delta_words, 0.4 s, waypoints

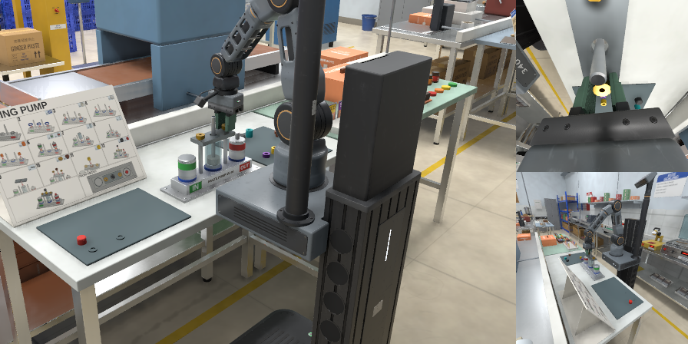R -78 569 1537, 0 100 0, -83 0 56, 25. Base. Camera 730, 2 43 90, 100 -4 0

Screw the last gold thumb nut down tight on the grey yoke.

R away 1 cw 51 close 12 B500500500
